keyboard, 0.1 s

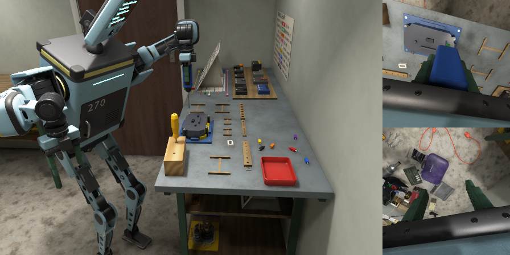R -421 505 772, 1 100 0, 69 -1 72, 70. L -35 394 1323, 1 100 -1, 12 1 99, 42. Base. Camera 650, -2 44 90, 100 4 0

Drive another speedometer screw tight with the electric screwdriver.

L> d1 f7 w6 x10
